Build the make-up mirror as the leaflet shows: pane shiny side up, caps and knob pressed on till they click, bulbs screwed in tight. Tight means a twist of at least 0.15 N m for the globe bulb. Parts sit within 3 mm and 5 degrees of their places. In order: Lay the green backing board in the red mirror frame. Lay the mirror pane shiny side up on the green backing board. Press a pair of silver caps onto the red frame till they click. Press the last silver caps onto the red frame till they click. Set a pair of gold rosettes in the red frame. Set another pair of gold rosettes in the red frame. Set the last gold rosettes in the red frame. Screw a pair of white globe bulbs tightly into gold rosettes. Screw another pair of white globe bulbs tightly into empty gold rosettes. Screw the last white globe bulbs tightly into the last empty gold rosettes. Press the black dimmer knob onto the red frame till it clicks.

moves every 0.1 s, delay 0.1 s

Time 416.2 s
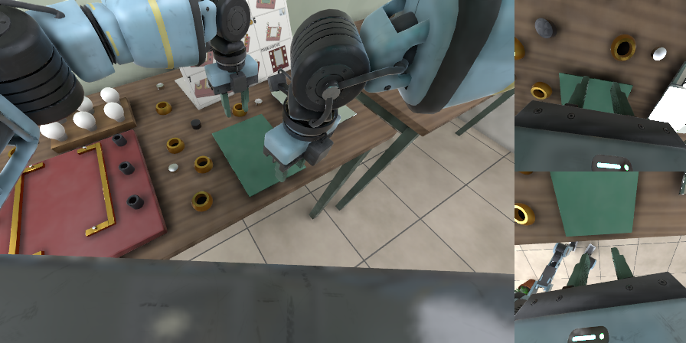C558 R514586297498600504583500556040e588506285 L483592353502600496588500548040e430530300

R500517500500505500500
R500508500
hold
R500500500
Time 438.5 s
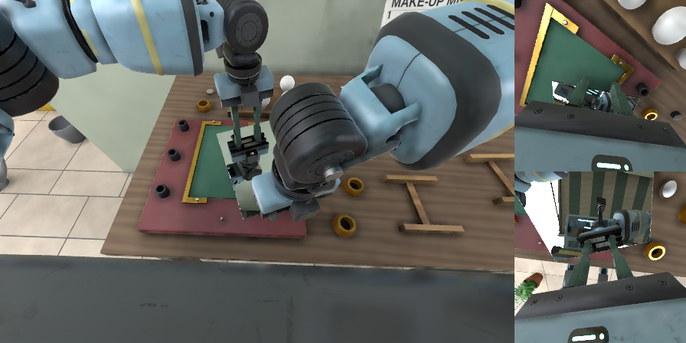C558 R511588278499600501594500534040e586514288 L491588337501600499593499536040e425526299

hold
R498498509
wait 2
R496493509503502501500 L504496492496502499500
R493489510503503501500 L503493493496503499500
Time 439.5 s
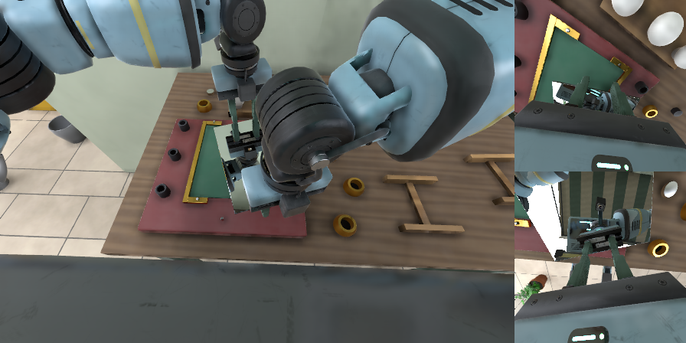C558 R506585279500600501596500527040e579512290 L489584339501600499596499529040e425525299

R470498517503511501500 L496500503496511500500
R470500518504511501500 L495502503496511500500
R471502518504511501500e471497502 L495505502497511500500
R471504519504511500500 L495507502497511500500
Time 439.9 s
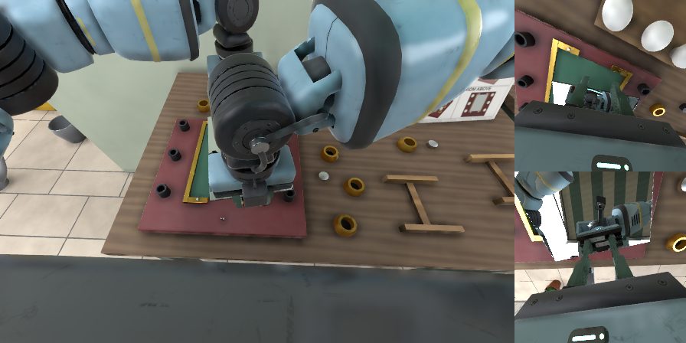C558 R493585282500600501599500512040e567513292 L486584344501600498599500514040e425526299

R473507519504511500500 L495510501496511500500
R477509518504509500500 L495513499496509500500
R482512516504508500500 L497515497496507500500
R487513515504506500500 L498516496496506500500
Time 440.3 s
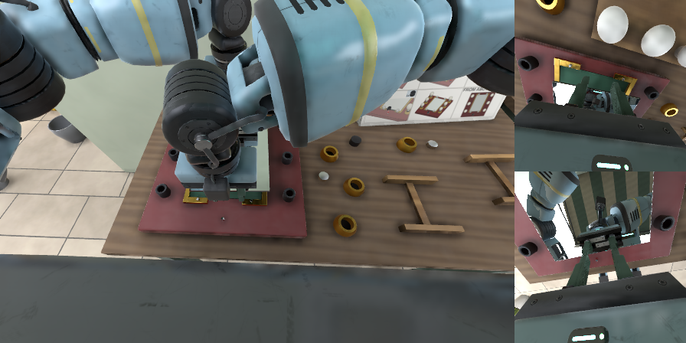C558 R482589286500600501600500498040e556516293 L483589348501600499600499501040e425530299

R493511514 L499513495
R498507512 L501510493497502501500
hold
R501500510504501500500
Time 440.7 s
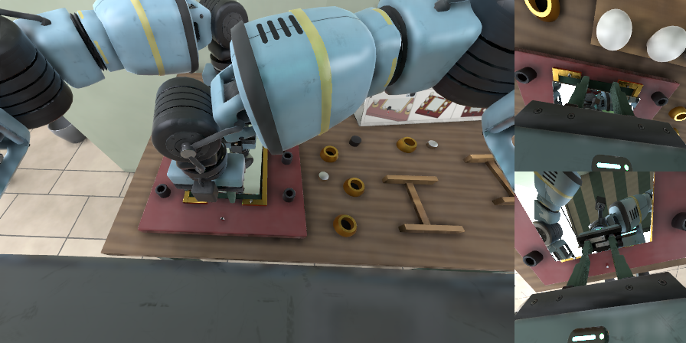C558 R479594287500600501600500495040e554518293 L482593349500600499600500497040e425532299

hold
R502498510
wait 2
L501501492
hold
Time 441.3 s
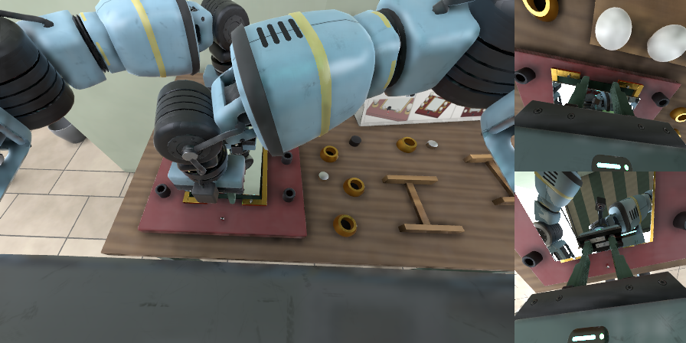C558 R479594287500600501600500494040e554518293 L482593349500600499600500497040e425532299

R502499510
R504502510504499500500 L501504493497499500500
R506506510504498499500 L500507494497498500500
R504507509 L500509494
R502507509 L501509493497500500500
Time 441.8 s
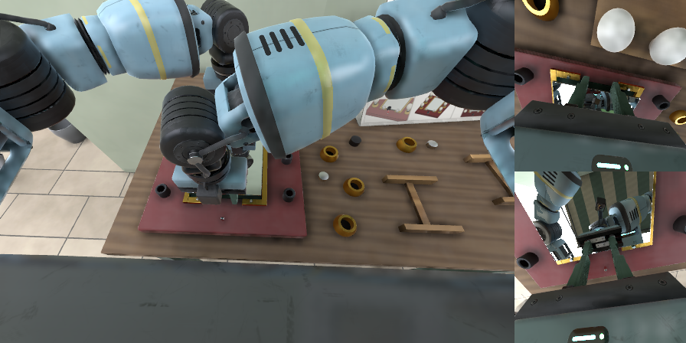C558 R480596287500600502600500497040e554519293 L481596349501600499600499499040e425533299

hold
hold
hold
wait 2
R502500509504500500500 L501503493e501498500
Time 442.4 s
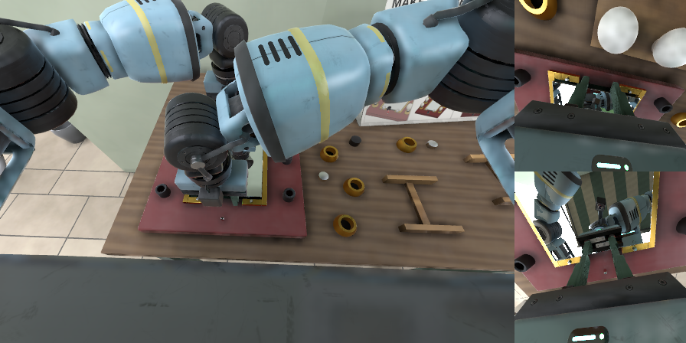C558 R480598287500600502600500497040e554520293 L481597349501600499600499499040e425534299

R502501508 L501504492
R501502508 L501504492
R501501508 L501503492
R501501508 L502504492
